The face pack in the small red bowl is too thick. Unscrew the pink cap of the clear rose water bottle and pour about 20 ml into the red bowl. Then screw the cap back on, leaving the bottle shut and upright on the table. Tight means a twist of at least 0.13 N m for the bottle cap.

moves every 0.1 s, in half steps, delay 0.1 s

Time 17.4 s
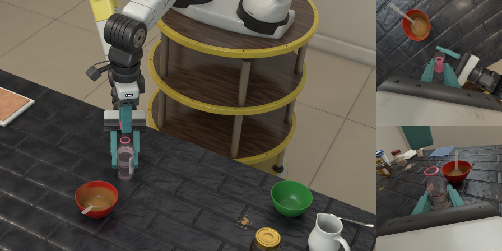C539 R473780554507543410400500493044e449680665 L473750558500600500477500597026e519668632

R511470491507506481500 L569458483500492500500
R515468481512508470500 L585466477500492500500
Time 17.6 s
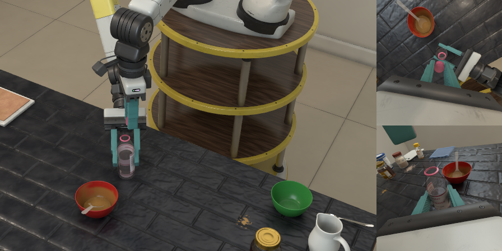C539 R473777553508544410400506494044e448679666 L478745557500600500474500597026e522665632

R522472473513510458500 L590478475500492500500
R522480466516512448500 L590486475500492500500
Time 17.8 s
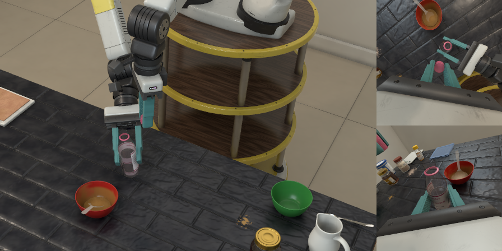C539 R475774550510547412402519498044e448677667 L487742554500600500471500596026e526660632

R525490461518512443500 L590488475501492498500
R524500457516512440500 L590488475499490498500
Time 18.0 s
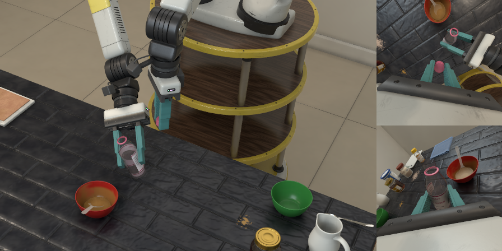C539 R478772546516550415408538505044e446679668 L497741551500600501468499595026e531656631

R518508455514512442500 L585490476500490500500
R514514456511512445500 L569492482500494500500
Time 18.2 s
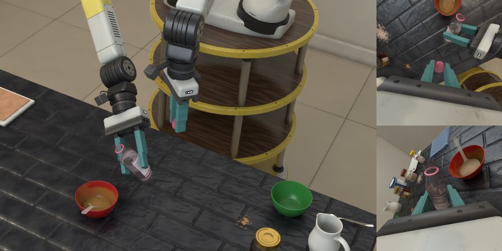C539 R480773541524551418419558512044e444686668 L507740548500600500465500594026e535654630

R511518459508512448500 L546496490500496500500
R506518469505510458500 L521496498
